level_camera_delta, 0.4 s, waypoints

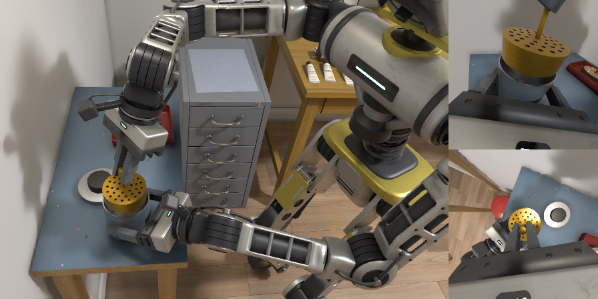R -127 535 444, -24 94 -23, -69 0 73, 14. L -130 651 445, -90 26 35, 36 0 93, 87. Base. Camera 695, 7 71 70, 99 -10 0

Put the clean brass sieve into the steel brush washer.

R500538501500500500487 L500500500500500500490 B500500500
